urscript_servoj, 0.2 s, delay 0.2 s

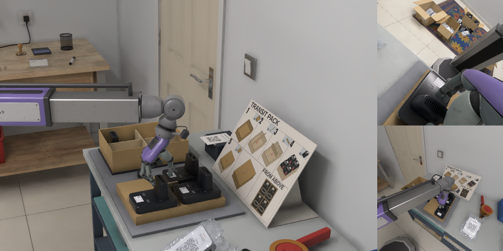R joints 18 91 245 -8 -109 156, 692 -247 136, 29 2 -96, -95 -7 -29, 46, tips 15 18 122, 23 78 123, 7 78 123, -8 31 78, -18 32 70. Torso joints 699. Base. Camera 300 -1662 945, 30 87 -40, 95 -31 2
servoj([0.3213, 1.5863, 0.245, -0.1402, -1.9080, 2.7201])
rq_move(130)
set_thumb([0.015, 0.018, 0.122])
set_index([0.023, 0.078, 0.123])
set_middle([0.007, 0.078, 0.123])
set_ring([-0.008, 0.031, 0.078])
set_little([-0.018, 0.032, 0.070])
set_torso([0.699])
set_base([0.000, 0.000, 0.0000])

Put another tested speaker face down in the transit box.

servoj([0.3212, 1.5509, 0.245, -0.1384, -1.8727, 2.7254])
rq_move(129)
set_middle([0.007, 0.079, 0.123])
set_ring([-0.008, 0.032, 0.077])
set_little([-0.018, 0.033, 0.071])
